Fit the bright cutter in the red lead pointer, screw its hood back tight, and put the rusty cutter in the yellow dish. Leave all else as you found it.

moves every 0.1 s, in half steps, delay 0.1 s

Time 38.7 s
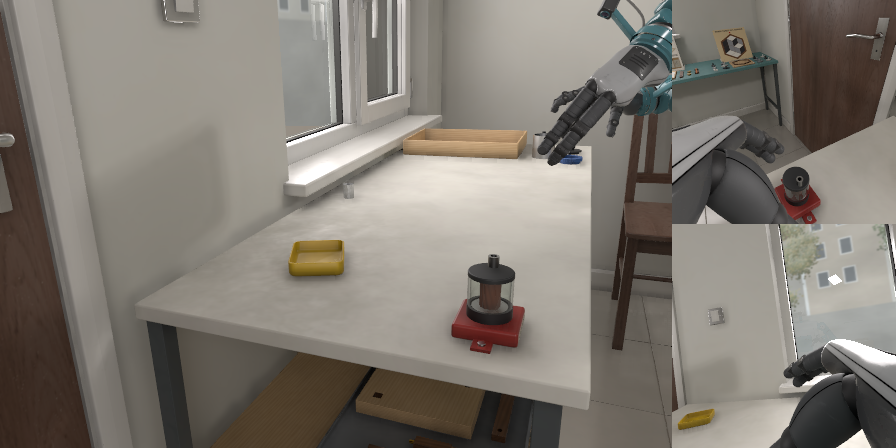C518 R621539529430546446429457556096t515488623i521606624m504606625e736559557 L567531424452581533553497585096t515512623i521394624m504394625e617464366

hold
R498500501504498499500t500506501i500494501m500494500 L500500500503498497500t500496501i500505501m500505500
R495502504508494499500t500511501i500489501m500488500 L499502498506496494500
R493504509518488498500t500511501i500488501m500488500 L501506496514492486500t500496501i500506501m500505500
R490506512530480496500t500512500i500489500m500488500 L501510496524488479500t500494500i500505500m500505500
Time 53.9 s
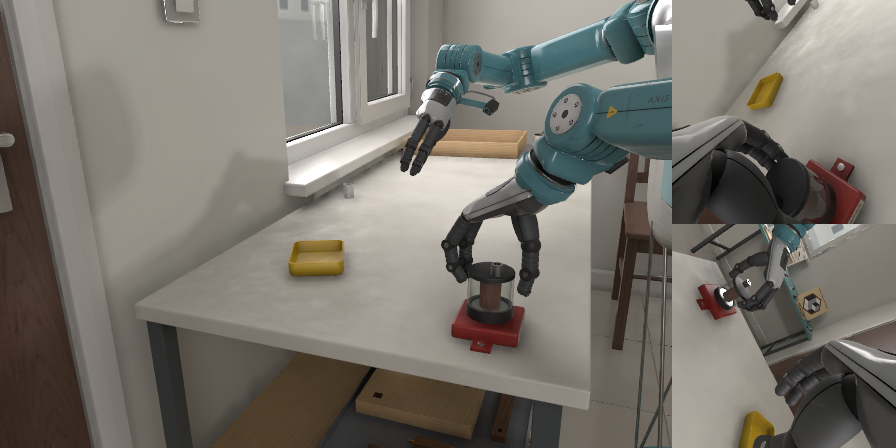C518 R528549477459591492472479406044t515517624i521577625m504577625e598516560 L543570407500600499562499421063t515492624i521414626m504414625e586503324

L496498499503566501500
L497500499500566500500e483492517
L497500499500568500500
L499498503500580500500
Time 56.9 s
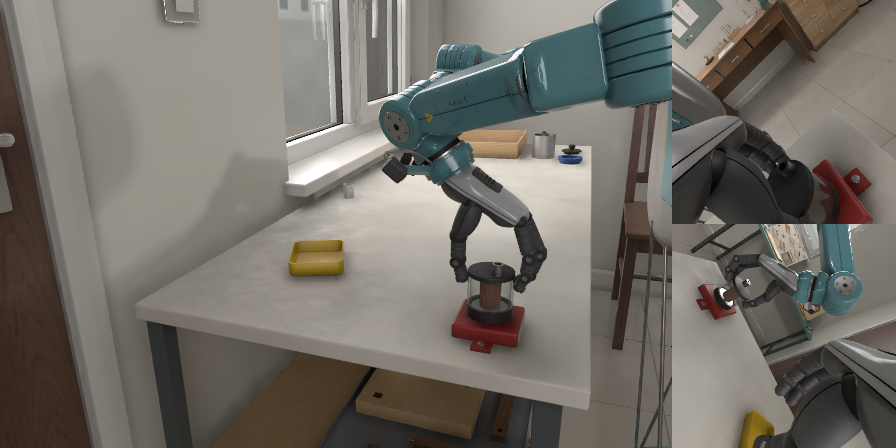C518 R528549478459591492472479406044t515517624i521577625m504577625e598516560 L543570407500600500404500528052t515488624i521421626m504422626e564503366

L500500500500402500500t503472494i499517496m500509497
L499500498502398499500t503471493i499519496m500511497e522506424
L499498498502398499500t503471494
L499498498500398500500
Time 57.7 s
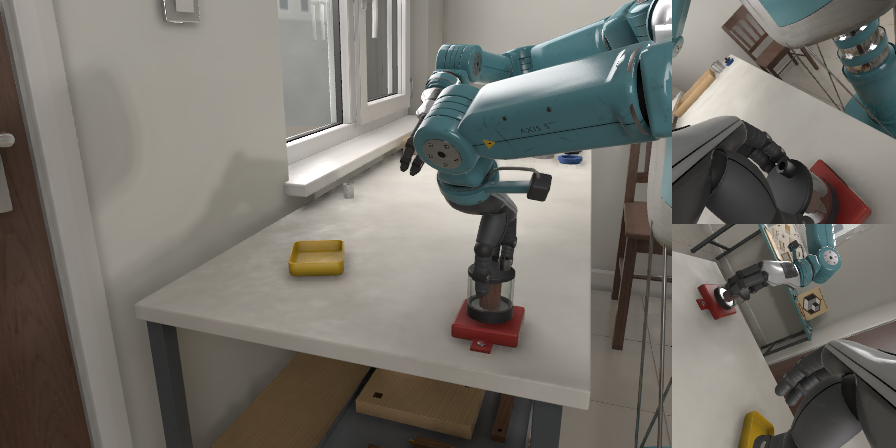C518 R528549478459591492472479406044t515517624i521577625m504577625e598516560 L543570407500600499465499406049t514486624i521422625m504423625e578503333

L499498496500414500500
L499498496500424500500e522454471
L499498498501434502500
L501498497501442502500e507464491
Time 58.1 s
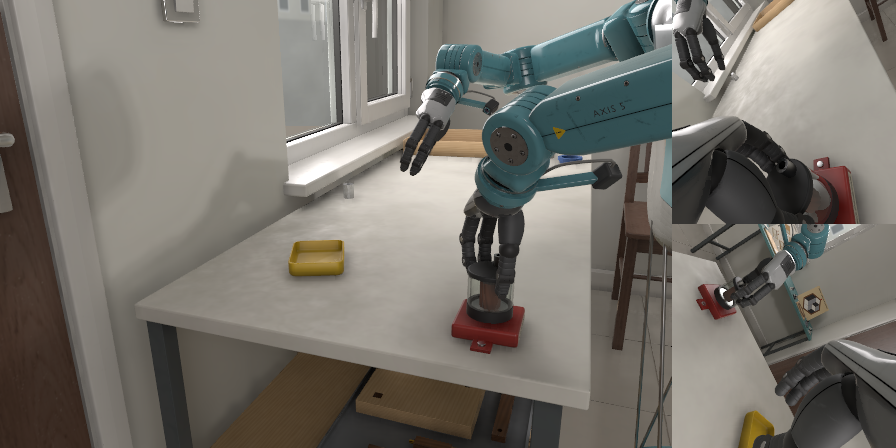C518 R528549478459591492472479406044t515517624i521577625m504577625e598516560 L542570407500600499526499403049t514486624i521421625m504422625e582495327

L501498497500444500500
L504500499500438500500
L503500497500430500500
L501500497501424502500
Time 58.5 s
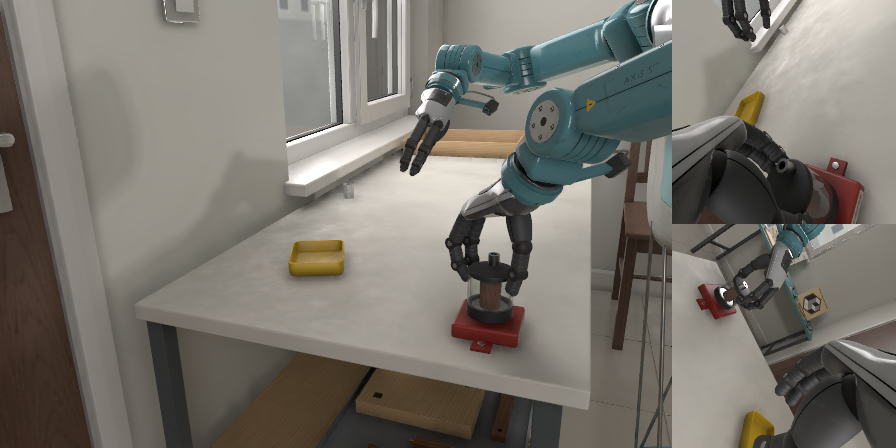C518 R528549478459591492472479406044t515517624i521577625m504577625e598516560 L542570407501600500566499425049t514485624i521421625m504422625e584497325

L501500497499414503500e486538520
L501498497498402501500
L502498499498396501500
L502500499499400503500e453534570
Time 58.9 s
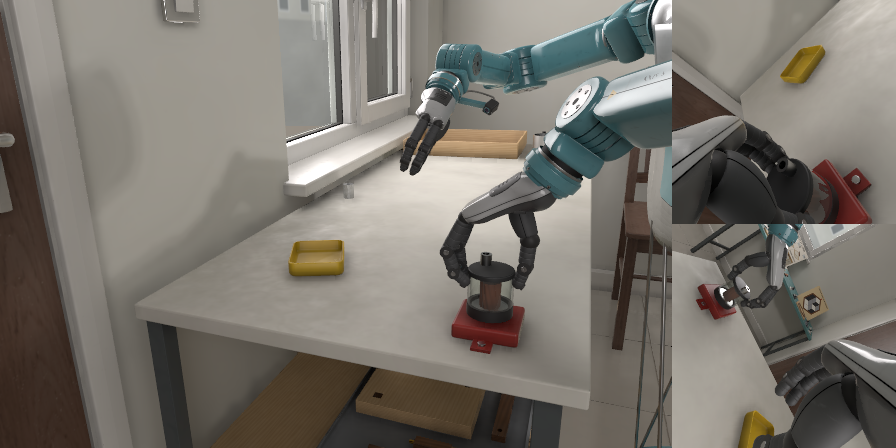C518 R528549478459591492472479406044t515517624i521577625m504577625e598516560 L542570407501600500598499482049t515485624i522421625m504422625e578505333

L502498499499418503500
L502498499498440501500
L502500499498468501500
hold
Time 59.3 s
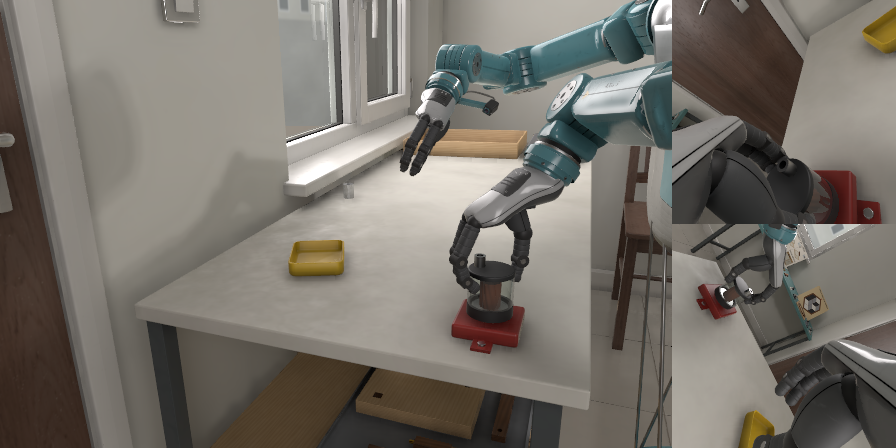C518 R528549478459591492472479406044t515517624i521577625m504577625e598516560 L542569407500600501594500535049t515485624i522421625m504422625e573510343

hold
Lt502480497i499514498m500508499
Lt500494500i500504500m500502500
Lt500501500i500499500m500499500
L502500499500504500500t500501500i500499500m500499500
L500500500500512500500t500501500i500498500m500498500
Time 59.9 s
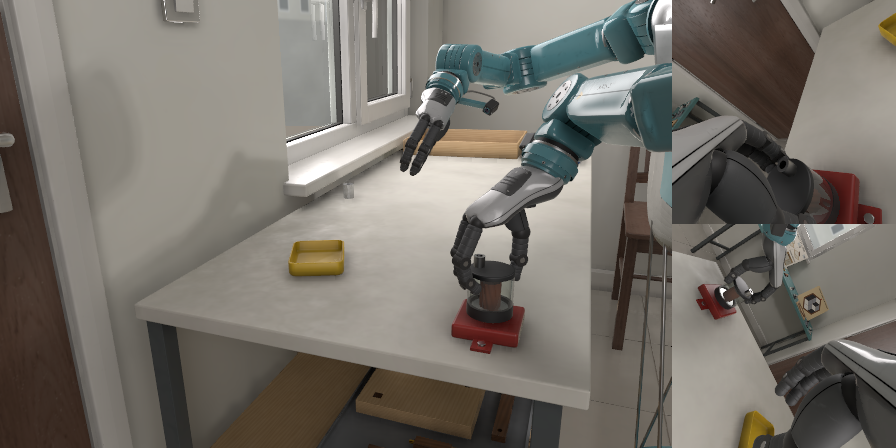C518 R528549478459591492472479406044t515517624i521577625m504577625e598516560 L542569407499600500593500536052t515487625i522419626m504421625e573510343

L500500500498522501500t500502500i500498500m500498500
L500500500498544501500t500507500i500495500m500494500e516480467
L500498500500566500500t500506500i500495500
L499498498500586500500t500503500i500498500
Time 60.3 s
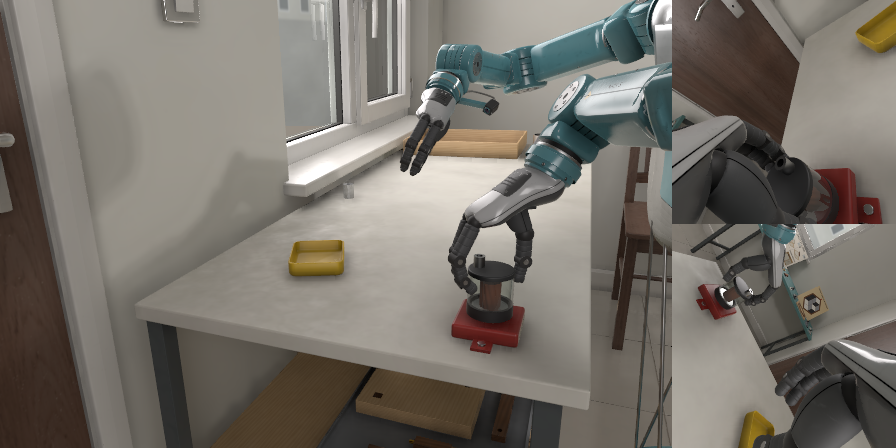C518 R528549478459591492472479406044t515517624i521577625m504577625e598516560 L542569407500600499599501512061t515492625i522415626m504416626e576506336

L500500500500598500500e544466433
L500500500502600499500t500499500
L500498500502598499500e526452465
L498496501502582499500e507444489
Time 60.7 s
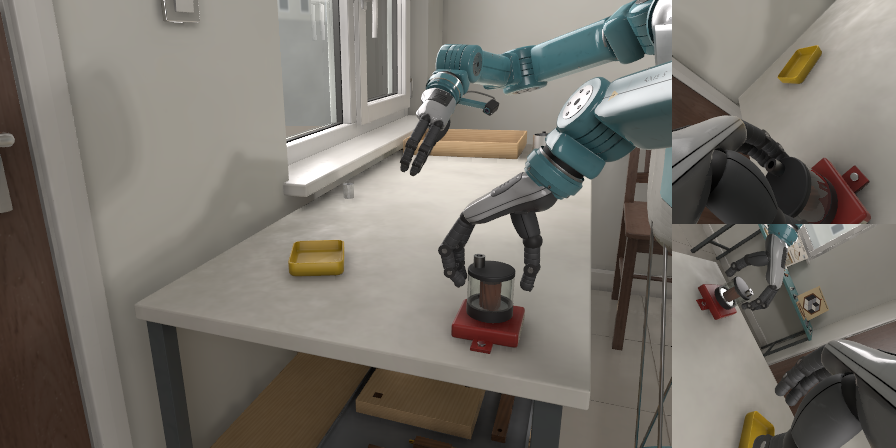C518 R528549477459591492472479406044t515517624i521577625m504577625e598516560 L543570407500600499583499445064t515493625i522414626m504414625e584498326

L498496501503564501500
L498498501502556499500
L497500499500554500500
L496498499499554503500e494502506
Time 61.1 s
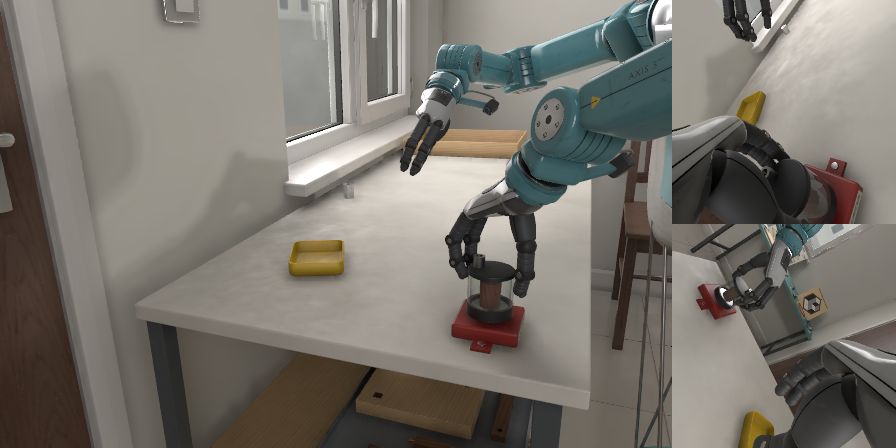C518 R528549478459591492472479406044t515517624i521577625m504577625e598516560 L543569407500600500547500412063t515492625i522414626m504414625e582489328

L498500501500554500500
L502500499500554500500
L500500500500562500500
L500500500500582500500
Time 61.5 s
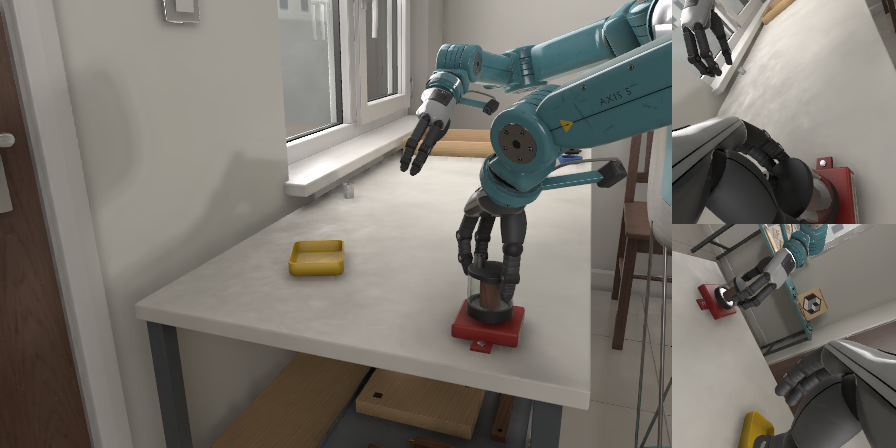C518 R528549477459591492472479406044t515517624i521577625m504577625e598516560 L542569406499600499509499400063t515492625i522414626m504414625e580496329

L501500502500596500500e460530555
L501500502500602500500
L501500502498604501500
L500502500498604501500e455506588
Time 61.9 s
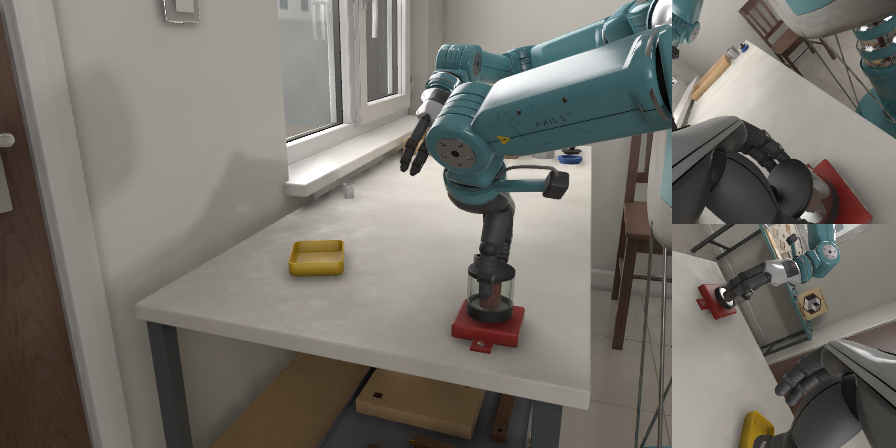C518 R528549478459591492472479406044t515517624i521577625m504577625e598516560 L542569407500600500442500419063t515492625i522414626m504414625e572502343

L500502500498604501500
L500500500498604501500
L500502500496604501500e477492583
L500502500497604503500
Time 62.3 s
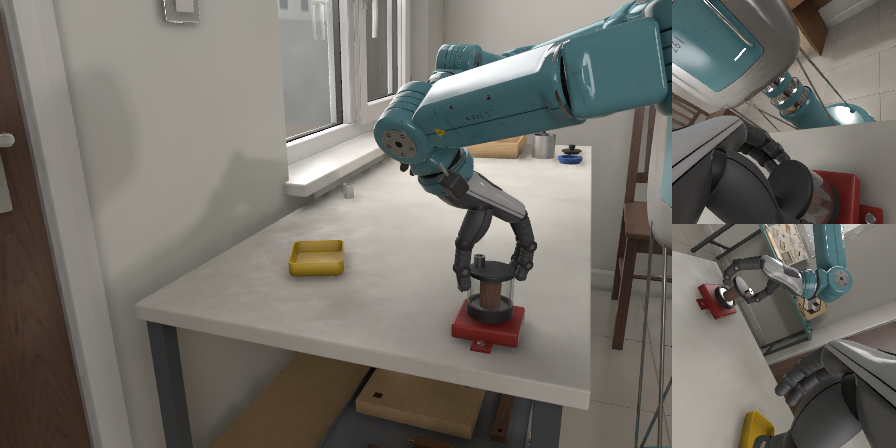C518 R528549478459591492472479406044t515517624i521577625m504577625e598516560 L543569407500600501402501482063t515492625i522414626m504414625e564502361

L499500498497596503500
L499500498497578503500e493486541
L497500499499556503500
L497500499498528501500
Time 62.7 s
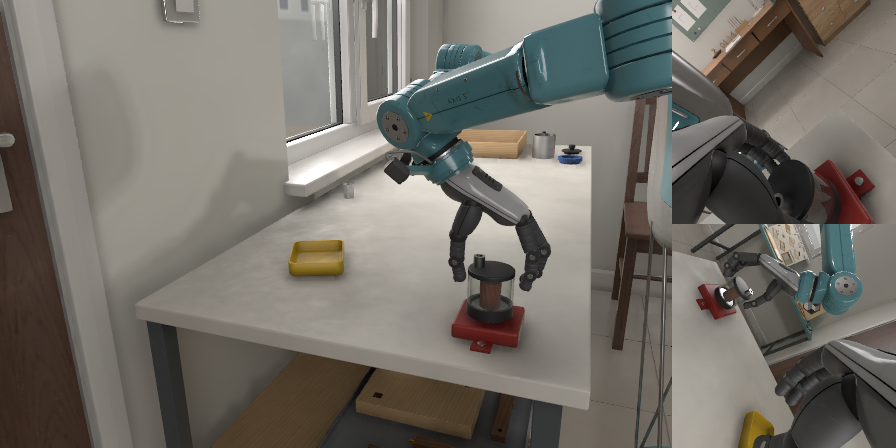C518 R528549478459591492472479406044t515517624i521577625m504577625e598516560 L543569407500600501411500545063t515492625i522414626m504414625e563500370

hold
L500500500
hold
L500500500
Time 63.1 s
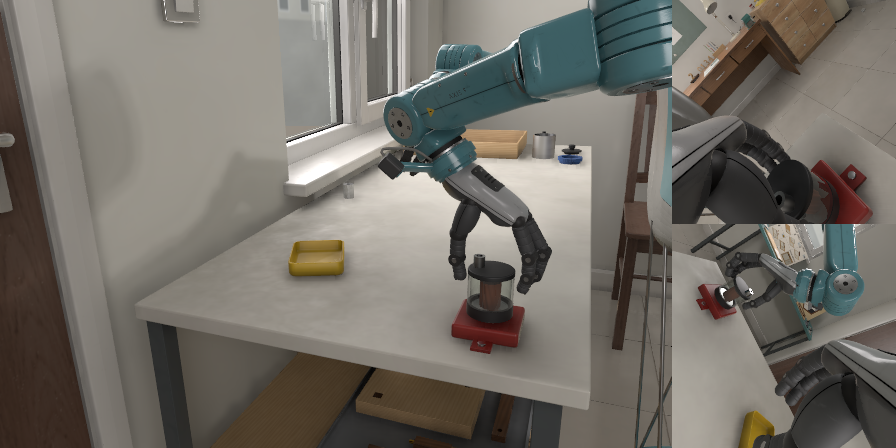C518 R528549477459591492472479406044t515517624i521577625m504577625e598516560 L543569407500600500414500551063t515492625i522414626m504414625e563500370

Lt500496500i499504500m500505500
hold
Lt500496500i500505500m500505500
L500500500500498500500t500496500i500505500m500505500
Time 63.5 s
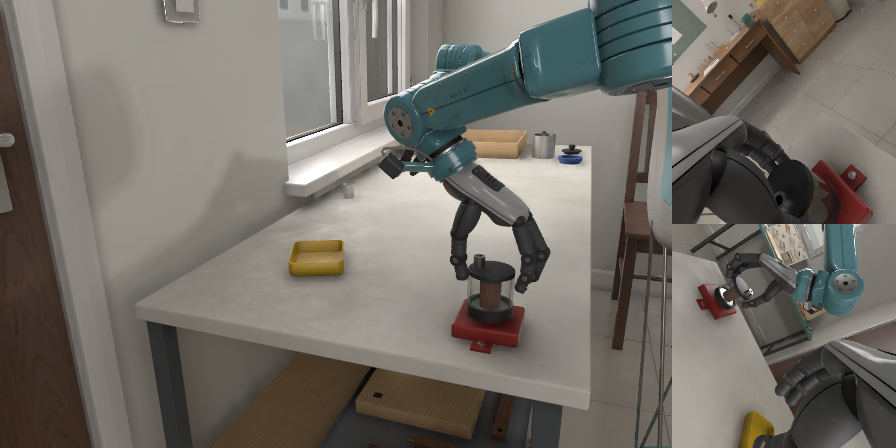C518 R528549478459591492472479406044t515517624i521577625m504577625e598516560 L542569407500600500414500551056t515489625i521418626m504419626e563500370

L500500500500494500500t500501500i500505500m500505500
L500500500500488500500i500501500m500505500
L498500501500472500500t500492499i500505499m500502499
L498500501502448499500t501481497i500511498m500505498
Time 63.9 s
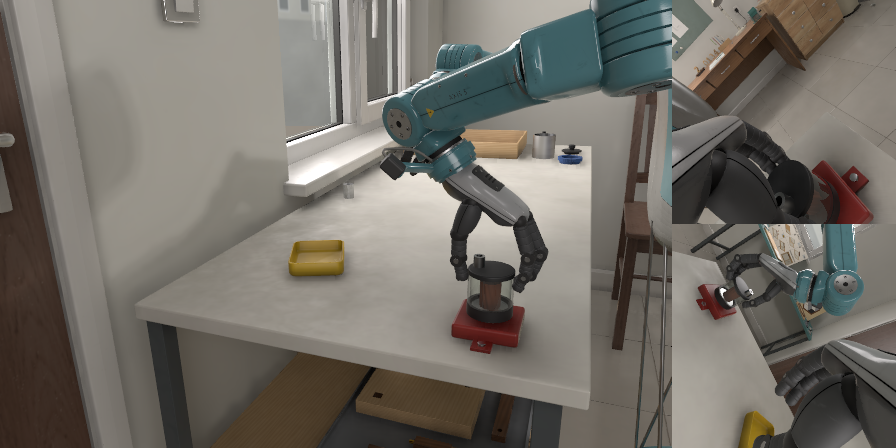C518 R528549477459591492472479406044t515517624i521577625m504577625e598516560 L542569407500600500409500541052t515489625i521421625m504422626e563501369

L498500501502426499500t502472495i499518497m500509497e506506464
L500500500500410500500i499518497m501510497
L500498500500402500500t502472494i499520496m501512497
L500498500502398499500e522502420
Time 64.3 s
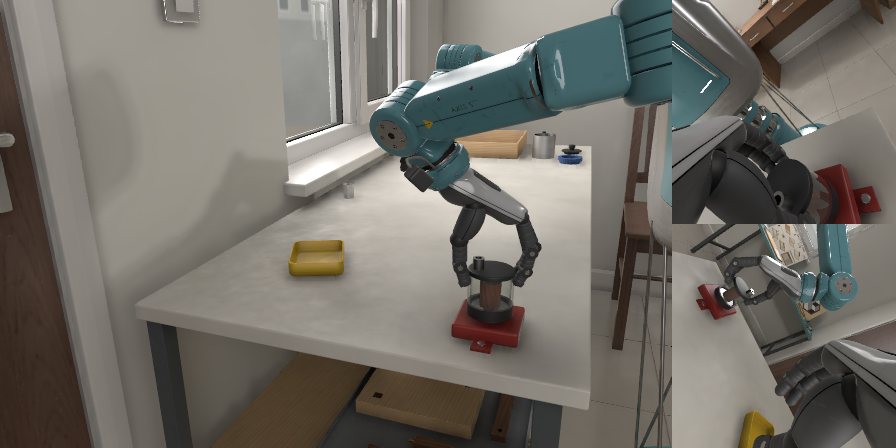C518 R528549478459591492472479406044t515517624i521577625m504577625e598516560 L542569407499600500402499479049t515486624i522422625m504422625e565503359

L497498499502398499500
L497498499500396500500e537494413
L497498499500396500500
L497498499502398499500e547484417
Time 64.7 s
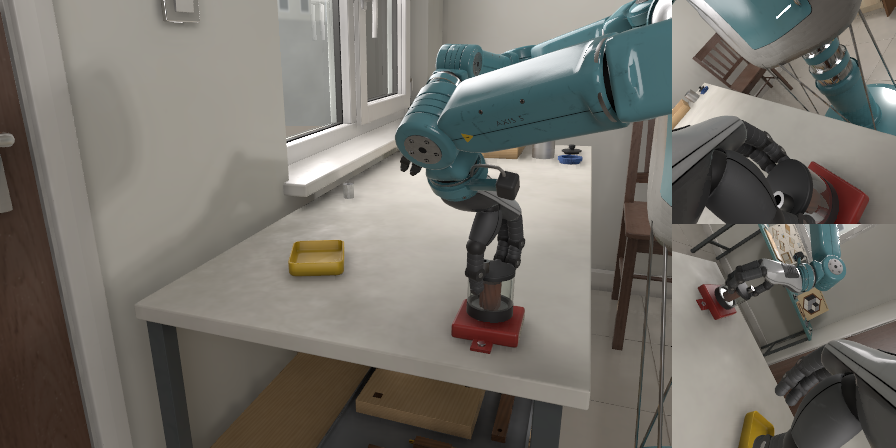C518 R528549478458591492472479406044t515517624i521577625m504577625e598516560 L542569407500600499444499417049t515486624i522422625m504422625e573501341

L497498499503400501500
L499498498501408502500e539466443
L499498498501416502500e525448468
L497498499503426501500
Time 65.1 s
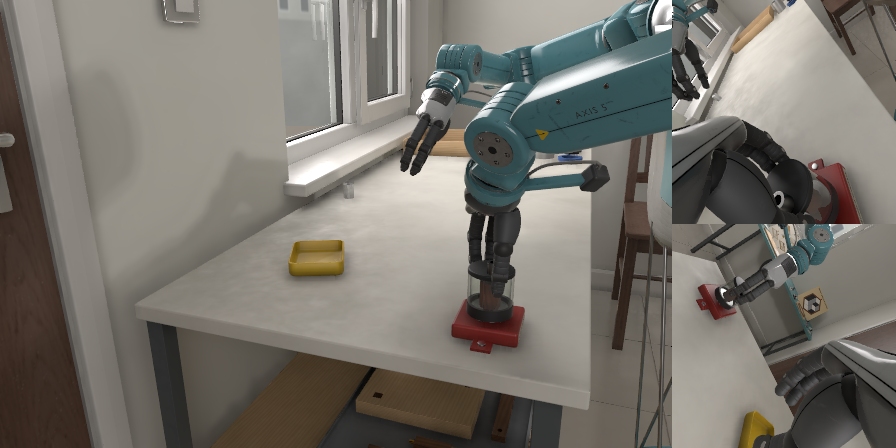C518 R528549478459591492472479406044t515517624i521577625m504577625e598516560 L542569407500600499510499401049t515486624i522422625m504422625e580494329

L499498498503438501500
L501498497502446499500e512488487
L502498499500448500500e515524482
L501500497500440500500
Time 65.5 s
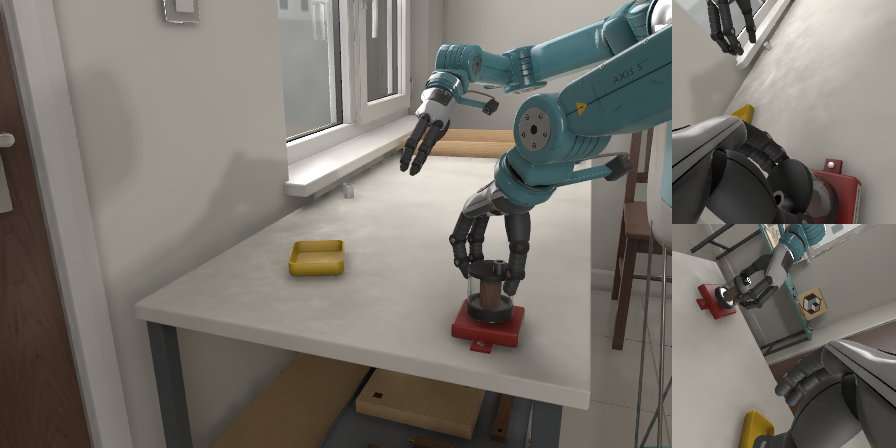C518 R528549478459591492472479406044t515517624i521577625m504577625e598516560 L542569407500600500551500414049t515486624i522422625m504422625e583491327

L501500497500432500500
L501500497500426500500t504473494
L499498498498414501500
L501498497498402501500
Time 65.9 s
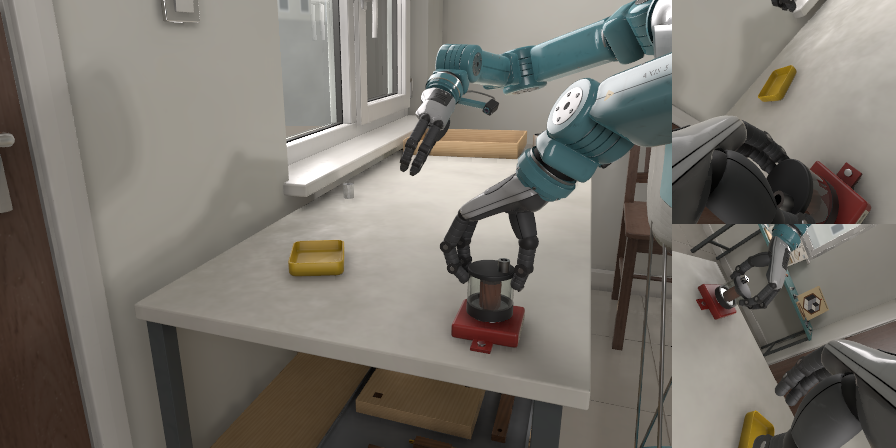C518 R528549477459591492472479406044t515517624i521577625m504577625e598516560 L542569407501600500589499455049t516486624i522422625m504422625e582500327

L502500499499396503500e456534560
L502500499499400503500
L502498499498418501500
L502498499498440501500
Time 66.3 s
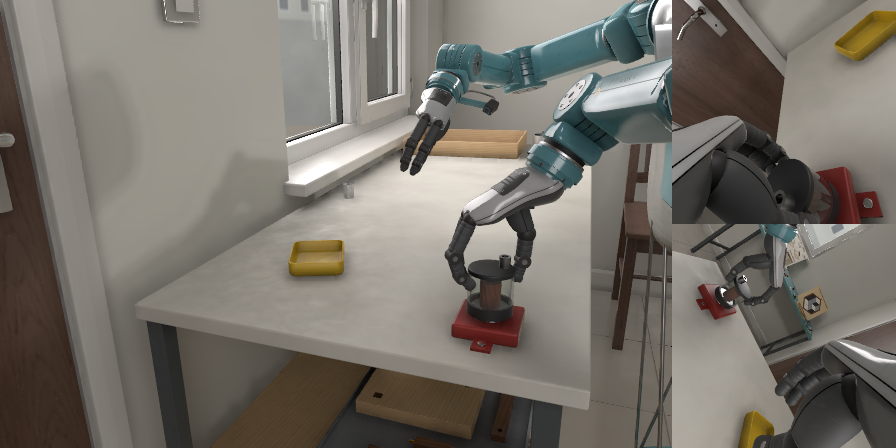C518 R528549478459591492472479406044t515517624i521577625m504577625e598516560 L542569407500600501597500523049t517486624i522422625m504423625e574507340

L503498501498468501500
Lt501472494m500511498e491496512
hold
hold
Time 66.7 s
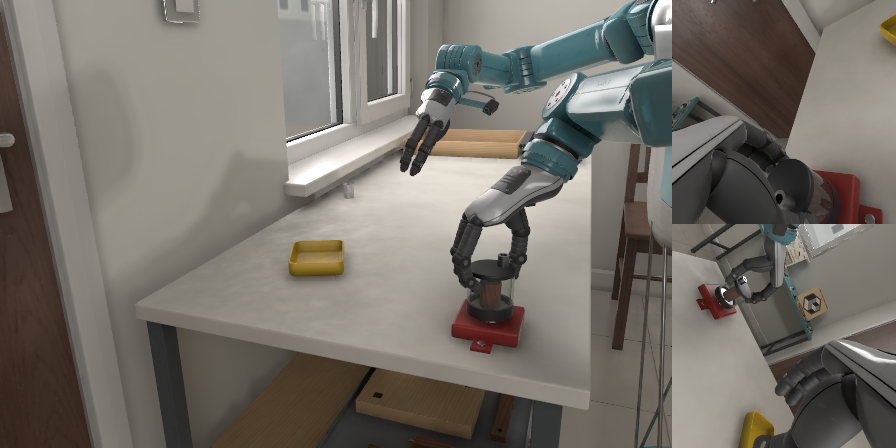C518 R528549477459591492472479406044t515517624i521577625m504577625e598516560 L542569407499600500593501537049t516486624i522422625m504423625e572508344

L500500500t500480497i499514498m501508498
Lt500494500i500504500m500502500
L502500499500502500500t500501500i500499500m500499500
L502500499500504500500t500501500i500499500m500499500
L500500500500510500500t500501500i500498500m500498500
L500500500500520500500t500502500i500498500m500498500
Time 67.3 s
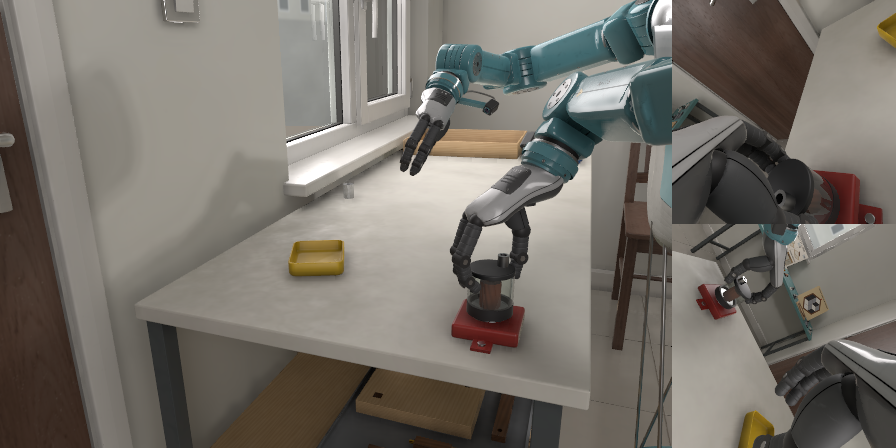C518 R528549478459591492472479406044t515517624i521577625m504577625e598516560 L542569407499600500594500535053t517488624i522419625m503421626e572508343

L500500500500544500500t499506500i500494500m500494500
L500500500500568500500t499505500m501493500
L499498498500586500500t499503500i499498500m501496500e540468435
L500498500500596500500t499500500i499500500
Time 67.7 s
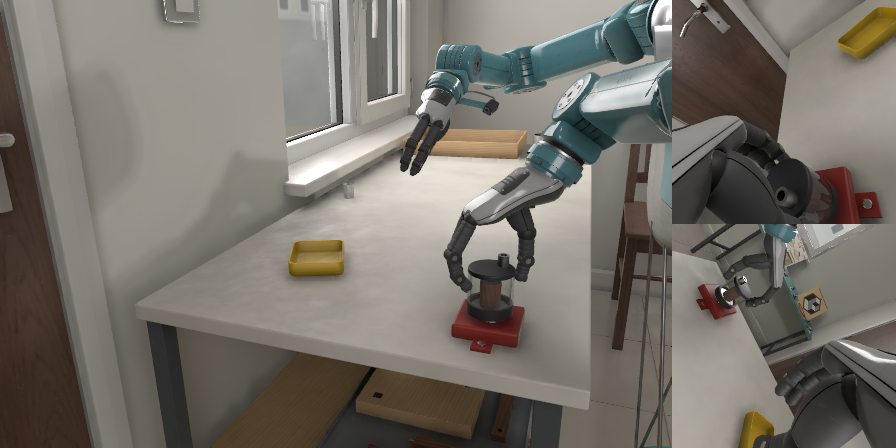C518 R528549478459591492472479406044t515517624i521577625m504577625e598516560 L542569407500600500600500497064t516493625i522414626m504414626e578504333

L500498500500600500500
L500500500502598499500e526454467
L497498499503582501500e509444488
L497496499503564501500
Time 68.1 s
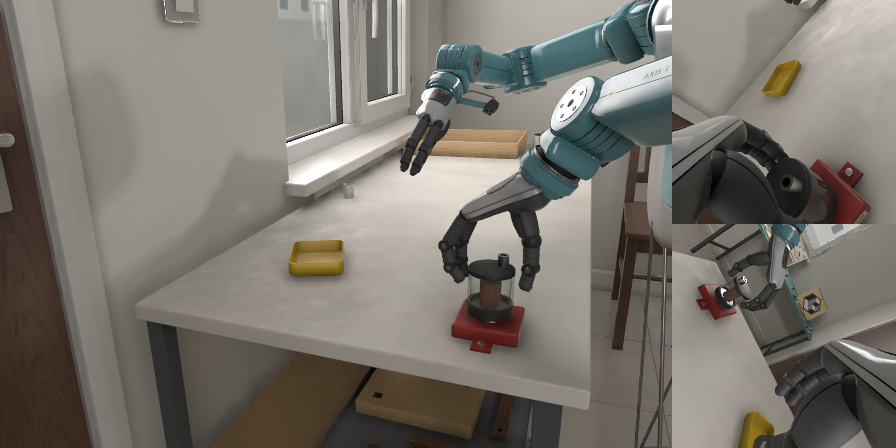C518 R528549477459591492472479406044t515517624i521577625m504577625e598516560 L543569407500600499573499432064t515493625i521414626m504414626e583494326

L500498500502554499500
L498500501500552500500
L496500499498552501500e494502506
L497500499500554500500
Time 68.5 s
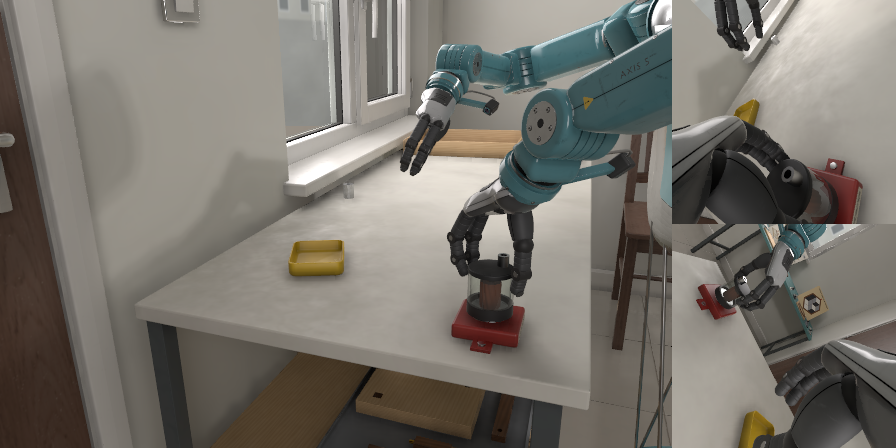C518 R528549478459591492472479406044t515517624i521577625m504577625e598516560 L542569407499600499540500408064t515493625i521414626m504414626e582489328

L502500499502554499500
L500500500500560500500
L501500502498580501500
L501500502500596500500e461530552
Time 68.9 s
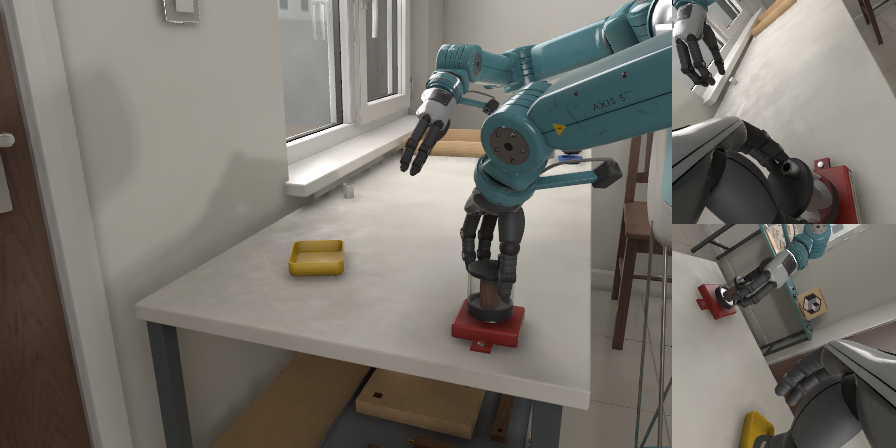C518 R528549477459591492472479406044t515517624i521577625m504577625e598516560 L542569406500600499497499400064t515493625i521414626m504414626e579498331

L501500502500602500500
L500500500500604500500
L502502499498604501500e456508586
L500502500499604503500
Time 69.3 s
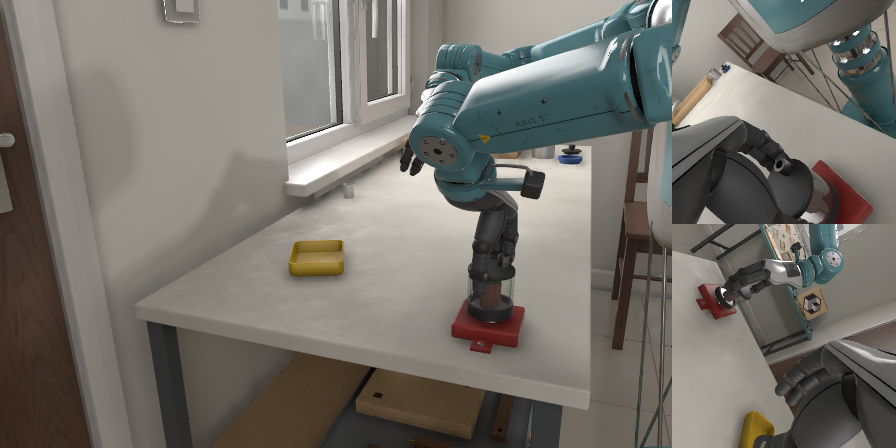C518 R528549478459591492472479406044t515517624i521577625m504577625e598516560 L542569407500600501429501430064t515493625i521414626m504414626e569502347

L498500501499604503500e467496591
L500502500496604501500
L500502500497604503500
L500502500497598503500e487486560
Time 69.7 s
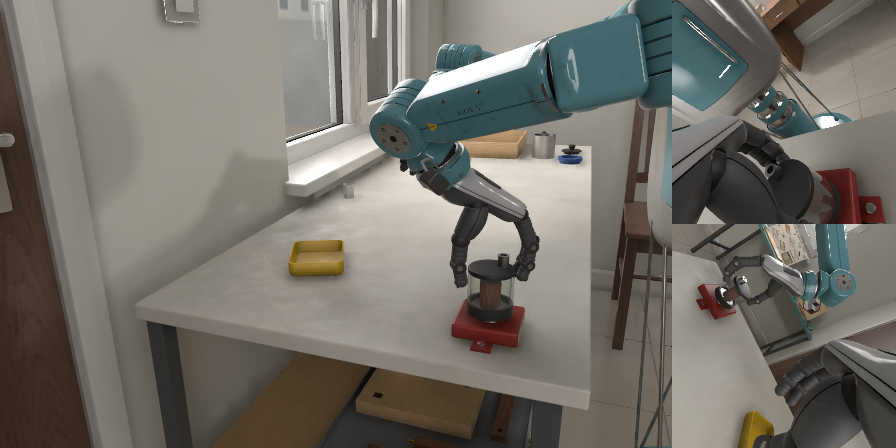C518 R528549478459591492472479406044t515517624i521577625m504577625e598516560 L543569407500600501400500499064t515493625i521414626m504414626e564502364

L497500499497580503500
L497498499496558501500
L499500498498530501500
hold
